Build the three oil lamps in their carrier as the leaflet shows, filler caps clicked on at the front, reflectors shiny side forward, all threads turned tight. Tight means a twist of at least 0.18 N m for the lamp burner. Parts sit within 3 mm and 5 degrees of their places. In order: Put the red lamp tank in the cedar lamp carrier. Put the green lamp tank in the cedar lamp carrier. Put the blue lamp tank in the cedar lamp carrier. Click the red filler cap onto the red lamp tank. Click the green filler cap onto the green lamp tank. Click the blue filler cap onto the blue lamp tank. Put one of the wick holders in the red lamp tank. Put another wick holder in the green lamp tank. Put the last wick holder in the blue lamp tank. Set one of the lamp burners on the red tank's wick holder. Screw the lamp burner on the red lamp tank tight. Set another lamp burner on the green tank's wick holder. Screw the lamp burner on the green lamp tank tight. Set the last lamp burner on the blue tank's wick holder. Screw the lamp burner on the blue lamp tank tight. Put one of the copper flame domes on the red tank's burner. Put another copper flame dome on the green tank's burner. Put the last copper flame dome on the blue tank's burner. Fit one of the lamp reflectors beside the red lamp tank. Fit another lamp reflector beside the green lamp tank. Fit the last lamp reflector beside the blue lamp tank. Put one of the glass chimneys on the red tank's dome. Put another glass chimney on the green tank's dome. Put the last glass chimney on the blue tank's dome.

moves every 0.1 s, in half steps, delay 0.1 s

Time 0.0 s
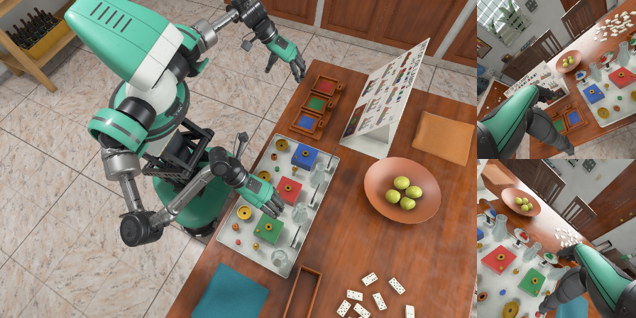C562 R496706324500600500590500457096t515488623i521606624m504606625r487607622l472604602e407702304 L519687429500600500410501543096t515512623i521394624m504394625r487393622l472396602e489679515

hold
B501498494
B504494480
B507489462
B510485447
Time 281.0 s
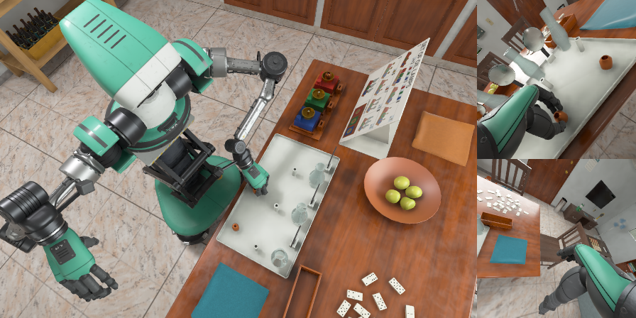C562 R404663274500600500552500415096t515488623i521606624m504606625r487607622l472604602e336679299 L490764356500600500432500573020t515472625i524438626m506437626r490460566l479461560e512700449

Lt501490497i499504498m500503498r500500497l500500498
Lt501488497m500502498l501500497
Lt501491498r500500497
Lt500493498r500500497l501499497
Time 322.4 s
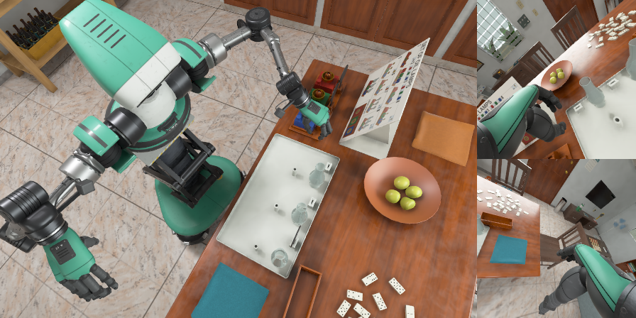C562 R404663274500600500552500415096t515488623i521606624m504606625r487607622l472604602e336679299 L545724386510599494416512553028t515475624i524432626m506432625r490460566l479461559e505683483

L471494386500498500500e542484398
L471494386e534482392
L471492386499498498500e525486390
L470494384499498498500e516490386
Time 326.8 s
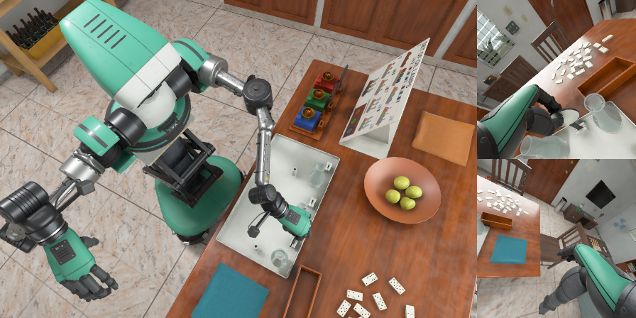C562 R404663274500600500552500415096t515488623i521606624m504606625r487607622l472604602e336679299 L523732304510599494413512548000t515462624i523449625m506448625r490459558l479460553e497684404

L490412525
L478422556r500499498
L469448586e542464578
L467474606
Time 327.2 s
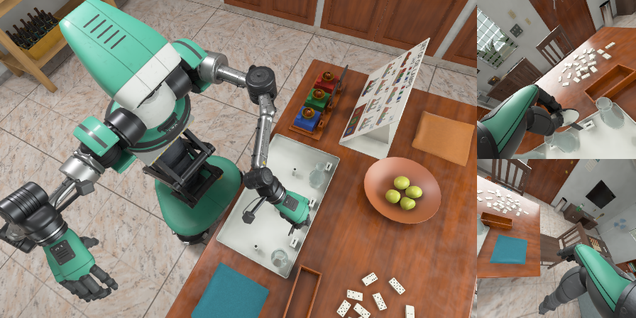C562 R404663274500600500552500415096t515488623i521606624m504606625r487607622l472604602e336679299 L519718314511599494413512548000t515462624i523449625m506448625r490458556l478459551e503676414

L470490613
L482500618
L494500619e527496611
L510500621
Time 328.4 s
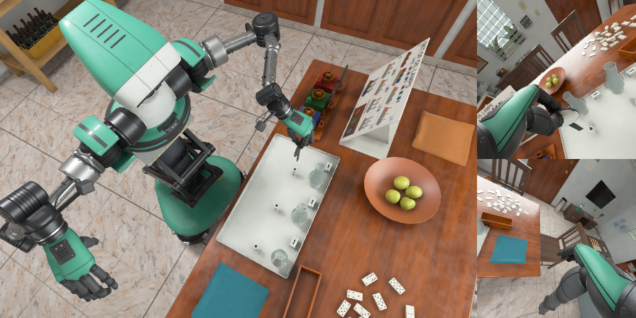C562 R404663274500600500552500415096t515488623i521606624m504606625r487607622l472604602e336679299 L533716379511599494413512548000t515462624i523449625m506448625r490458556l478459551e507679477

L562500603e450518583
L562500603
L564494602
L562500603
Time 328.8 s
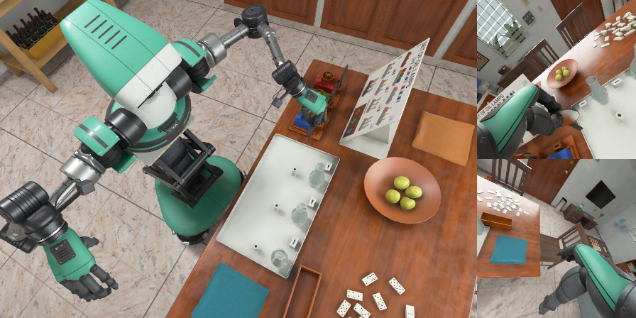C562 R404663274500600500552500415096t515488623i521606624m504606625r487607622l472604602e337679299 L546716400510599494413512548000t515462624i523449625m506448625r490458556l478459551e498683495

L562502603
L559512598
L552520588
L534530559
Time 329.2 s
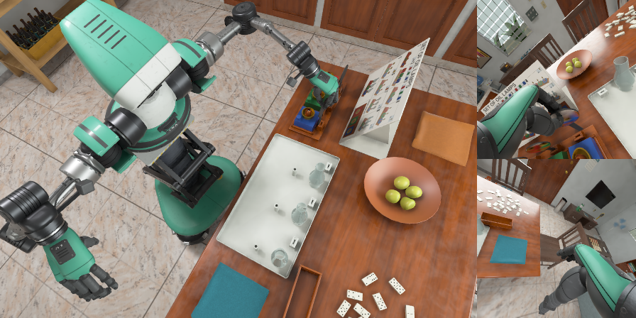C562 R404663274500600500552500415096t515488623i521606624m504606625r487607622l472604602e337679299 L559718420510599494413512548000t515462624i523449625m506448625r490458556l478459551e488686505

L515534528
L504524507
hold
hold
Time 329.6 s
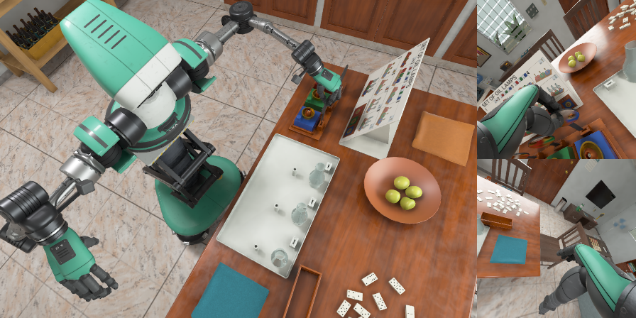C562 R404663274500600500552500415096t515488623i521606624m504606625r487607622l472604602e337679299 L562724426510599494413512548000t515462624i523449625m506448625r490458556l478459551e485687508

hold
hold
hold
hold
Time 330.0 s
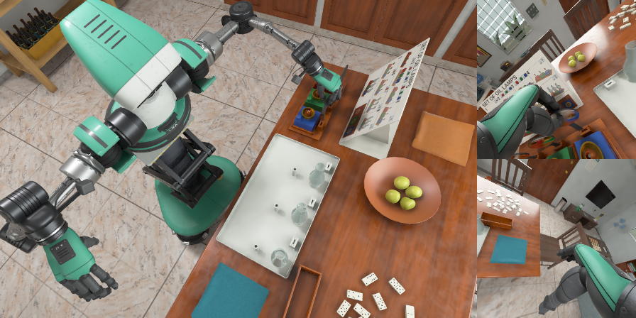C562 R404663274500600500552500415096t515488623i521606624m504606625r487607622l472604602e337679299 L562723426510599494413512548000t515462624i523449625m506448625r490458556l478459551e485687508

hold
L498502501498498501500
L498506501496494500500
L498510501496494500500
L498510501497496502500
L498508501
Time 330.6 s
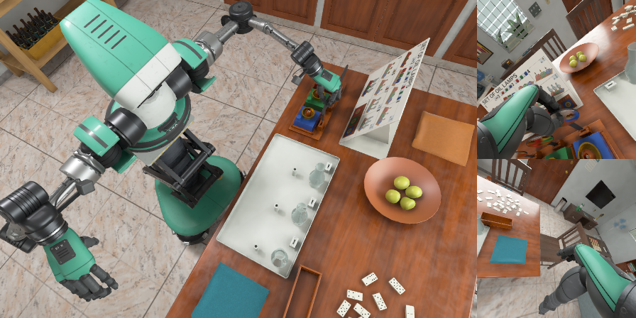C562 R404663274500600500552500415096t515488623i521606624m504606625r487607622l472604602e337679299 L562725426510599492412512545000t515462624i523449625m506448625r490458556l478459551e485687508

hold
hold
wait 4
L500502500
L500508500
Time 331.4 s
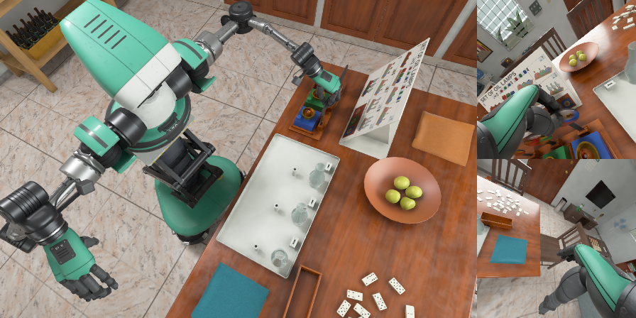C562 R404663274500600500552500415096t515488623i521606624m504606625r487607622l472604602e337679299 L562726426509599492411512545000t515462624i523449625m506448625r490458556l478459551e484687508

L500514500
L500516500
L498510501
hold
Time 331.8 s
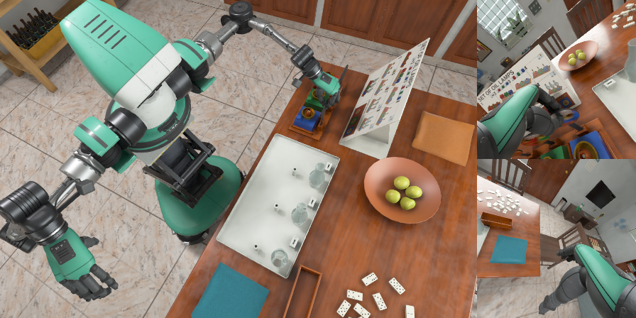C562 R404663274500600500552500415096t515488623i521606624m504606625r487607622l472604602e337679299 L562729426509599492411512545000t515462624i523449625m506448624r490458556l478459551e484687508

hold
hold
L500508500
L500516500
L500522500
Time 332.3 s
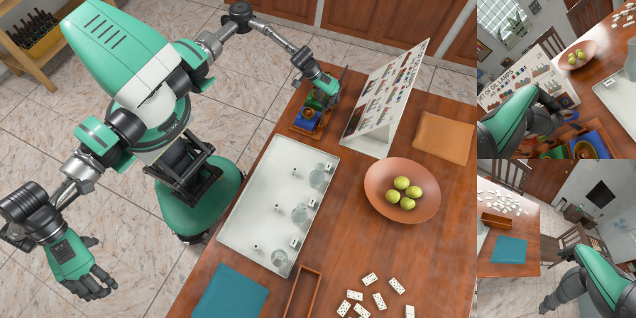C562 R404663274500600500552500415096t515488623i521606624m504606625r487607622l472604602e337679299 L562730426509599492411512545000t515462624i523449625m506448624r490458556l478459551e484687508

L500524500
L500520500
L500514500
hold
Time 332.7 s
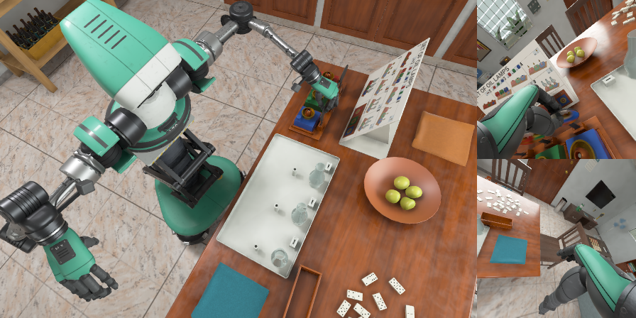C562 R404663274500600500552500415096t515488623i521606624m504606625r487607622l472604602e337679299 L562735426509599492411512545000t515462624i523449625m506448624r490458556l478459551e484687508

hold
hold
Lt501495499i499503499m500502499
Lt500499500i500501500m500501500
L500496500t500501500i500499500m500499500
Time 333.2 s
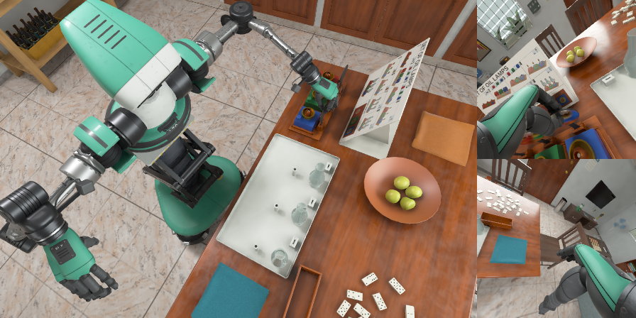C562 R404663274500600500552500415096t515488623i521606624m504606625r487607622l472604602e337679299 L562735426509599492411512545000t515463624i523449626m506448625r490458556l478459551e484687508

L500490500t500501500i500498500m500498500
L498478497t500502500i500497500m500497500
L497466488t500502500i500497500m500497500
L493462459503500501500t500508500i500488500m500490500r500501504l500500502
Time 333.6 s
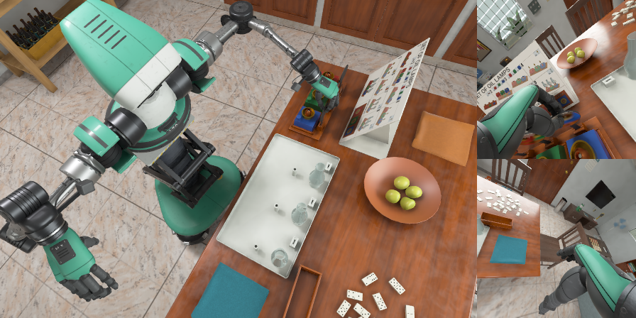C562 R404663274500600500552500415096t515488623i521606624m504606625r487607622l472604602e337679299 L562731425509599492411512545005t515465624i524446625m506445625r490458556l478459551e485687508

L489464429504502502500t500514500i500483500m500485500l500501503
L484472404503502505500t500518500i500482500m500482501r500503504l501502506
L482480396503502505500t500519500i500481500m500482501r500501505
L480486390505502504500t500512500i500487500m500487500l500500503e562482430
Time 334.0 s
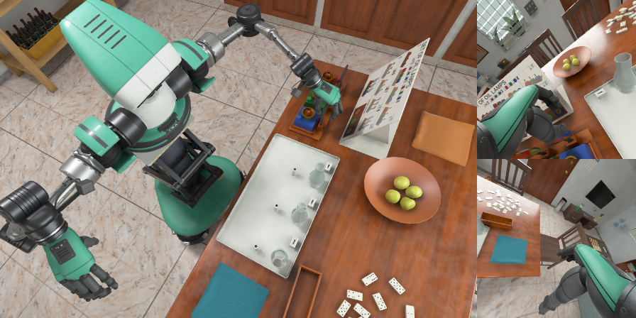C562 R404663274500600500552500415096t515488623i521606624m504606625r487607622l472604602e337679299 L558725408506600494412508546043t515483624i524426626m506425626r490461562l479461556e495686498

L480488392505502504500t500505500r500499503l500500502e559476421
L481488391504502502500r500500502l500500502
L480490392502504503500r500500502
L480490390502504503500
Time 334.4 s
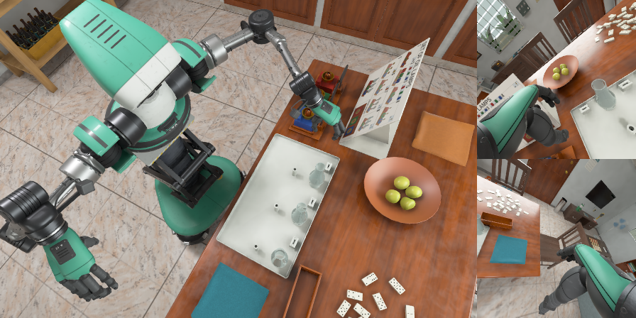C562 R404663274500600500552500415096t515488623i521606624m504606625r487607622l472604602e336679299 L554723388504600497412505548056t515489624i524418625m506418625r490460565l478461559e504682485

L480492392503502505500
L481504398505502504500e527488408
L484514414e518492420
L488524444501502502500e509496447
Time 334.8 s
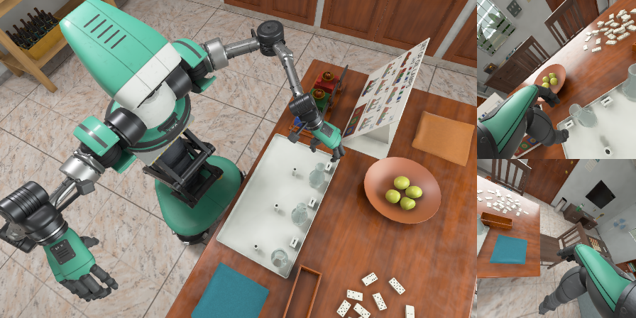C562 R404663274500600500552500415096t515488623i521606624m504606625r487607622l472604602e336679299 L550723365501600500413500550056t515489624i524418625m506418625r490460566l478461559e512679461

L494530475e504504476
L500520496e501506494
hold
L500498500
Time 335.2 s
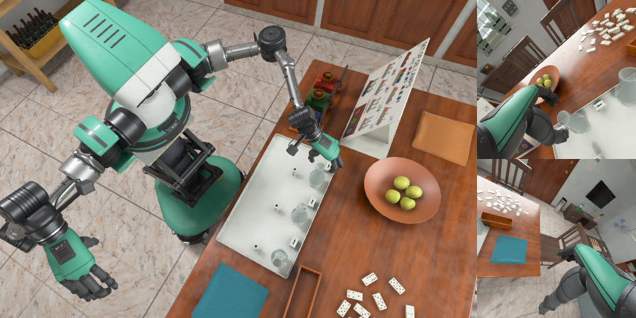C562 R404663274500600500552500415096t515488623i521606624m504606625r487607622l472604602e336679299 L549728362500600500413500550056t515489624i524418625m506418625r490460566l478461559e512680458

hold
hold
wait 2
L500516500t500495500i500505500m500505500
L500532500
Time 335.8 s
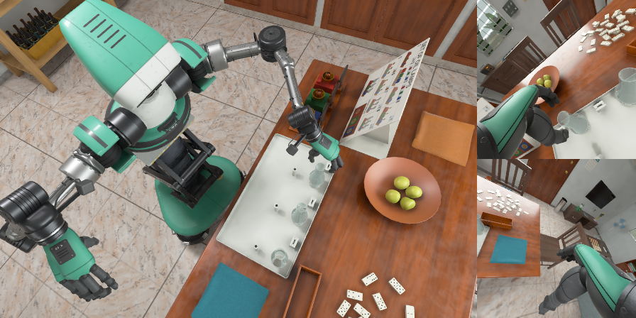C562 R404663274500600500552500415096t515488623i521606624m504606625r487607622l472604602e336679299 L549728362500600500413500550055t515488624i524418625m506418625r490460566l478461559e512680458

L498542501t500495500i500505500m500505500
L498538501t500496500i500505500m500505500
L500526500t500496500i500505500m500505500
L500516500t500496500i500505500m500505500
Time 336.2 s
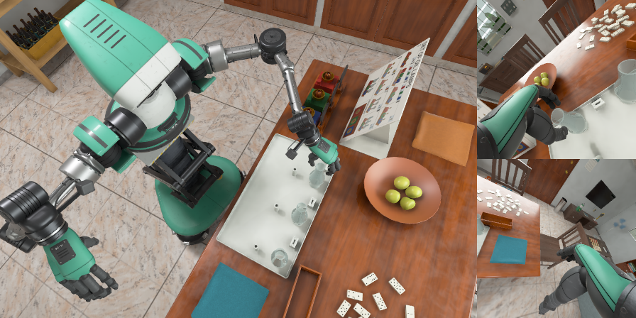C562 R404663274500600500552500415096t515488623i521606624m504606625r487607622l472604602e336679299 L549736362500600500413500550042t515482625i524425626m506425625r490460566l478461559e512683458

Lt500496500i500505500m500505500
Lt500496500i500505500m500505500
Lt500495500i500506500m500505500
L500500500t500495500i500506500m500505500
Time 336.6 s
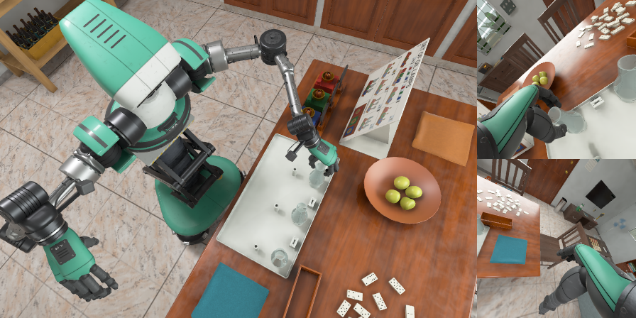C562 R404663274500600500552500415096t515488623i521606624m504606625r487607622l472604602e336679299 L549737362500600500413500550033t515479625i524431626m506430625r490460566l478461559e512684458

Lt500499500i500506500m500505500
Lt500496499i500502499m500501499
Lt501491498i499502499m500501499r500499498l500500499
Lt501488498i499502499m500502499r500500497l501500497
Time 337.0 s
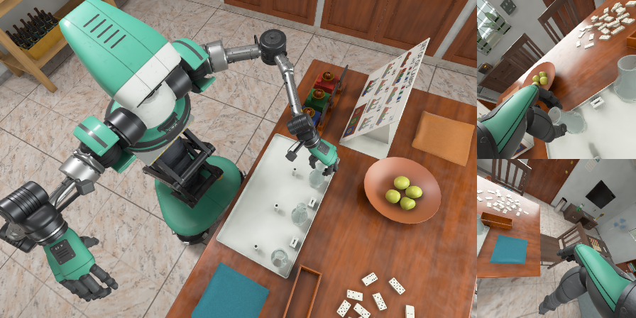C562 R404663274500600500552500415096t515488623i521606624m504606625r487607622l472604602e336679299 L549737362500600500413500550028t515477625i524434625m506433625r490460565l478461559e512684458

Lt501490498i499504499m500503499r500500497
Li500505499m500504499r500500497
L500498500r500500497l501500498
L500496500r500500497l500500498
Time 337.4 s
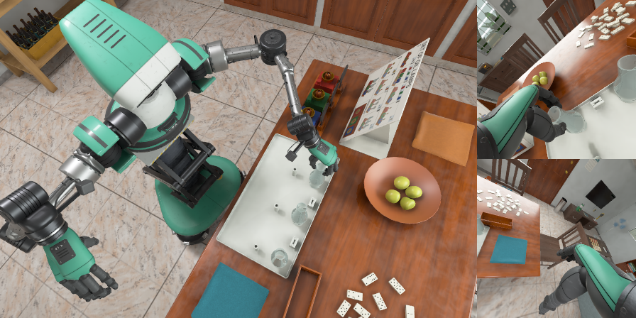C562 R404663274500600500552500415096t515488623i521606624m504606625r487607622l472604602e336679299 L549737362500600500413500550027t515476624i524434626m506433625r490460562l479461556e512684458

L500490500
L500474500r500500497l500500498
L499452503
L496426512499498498500r500499498l500499498
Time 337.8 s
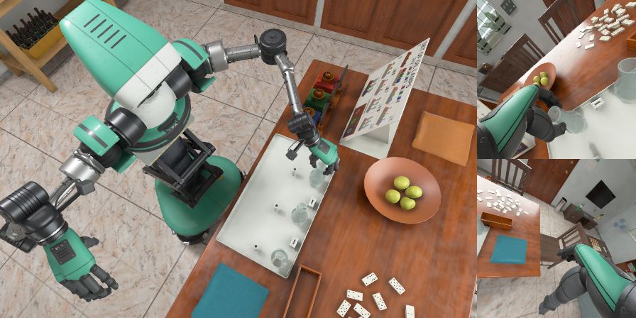C562 R404663274500600500552500415096t515488623i521606624m504606625r487607622l472604602e336679299 L549734362500600500413500550027t515475624i524434626m506433625r490460559l479461554e512683458

L494408528e493464526
L488408552499496498500
L484426576499496498500m500505498r499499499l500499499
L478452594499494498500
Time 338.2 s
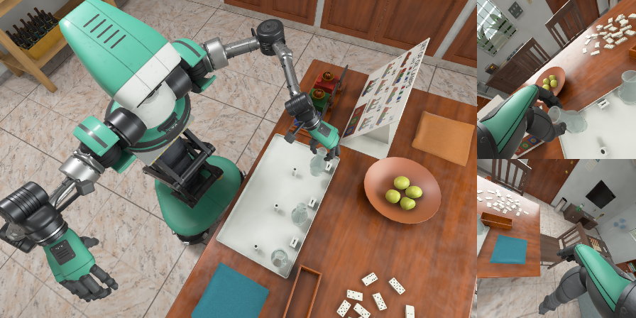C562 R404663274500600500552500415096t515488623i521606624m504606625r487607622l472604602e336679299 L547715371502600499412502548027t515475624i524434626m506433625r490459557l478459552e510677468

L478470604499494498500
L476484609499494498500r500499499l500499499
L476490612499494498500
L477492611499494498500
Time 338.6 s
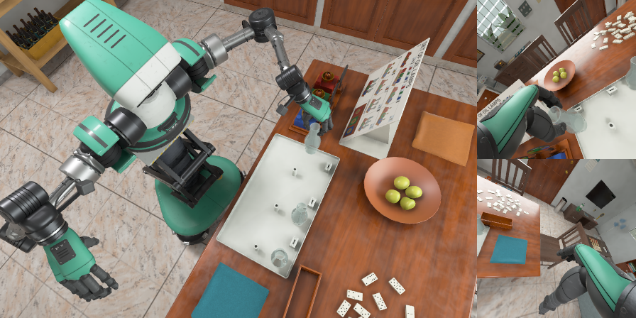C562 R404663274500600500552500415096t515488623i521606624m504606625r487607622l472604602e336679299 L543711393504600497410505544027t515476624i524434626m506433625r490458556l478458551e502680488

L483492612499492498500
L490492612499492498500
L497490613499492498500
L506490614499494498500
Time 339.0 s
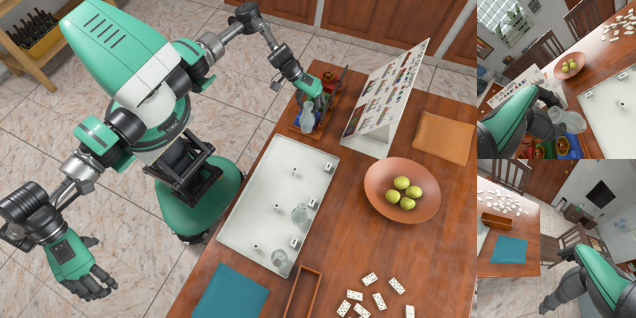C562 R404663274500600500552500415096t515488623i521606624m504606625r487607622l472604602e336679299 L541710413506600496408507540027t515476624i524434626m506433625r490458556l478458551e492684502

L512490613499494498500e425532557
L520492610499492498500e430532544
L527490608499492498500e439530531
L537490604499492498500e449520525
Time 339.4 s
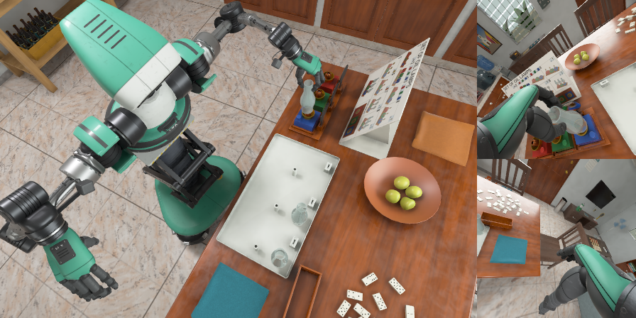C562 R404663274500600500552500415096t515488623i521606624m504606625r487607622l472604602e337679299 L545708438508600495407509534027t515476624i524434626m506433625r490458556l478458551e473691515

L543490603498494497500e458518517
L549490601498494497500e470514512
L553492599498492497500e481510507
L556492597498492497500e490506504
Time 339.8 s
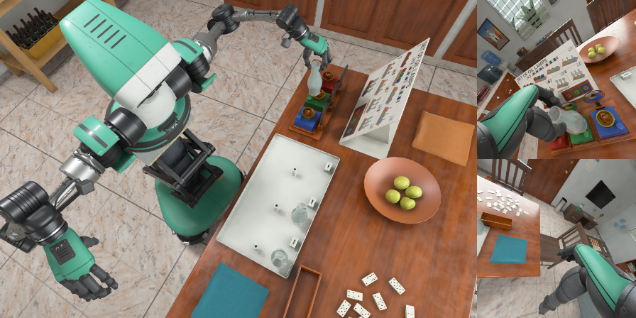C562 R404663274500600500552500415096t515488623i521606624m504606625r487607622l472604602e336679299 L554706456510599493405511531027t515476624i524434626m506433625r490458556l478458551e467694518

L557492594500492496500e498502501
L557496594500494496500e502500499
L552502590500494496500e506498499
L541516573499494498500e503500498
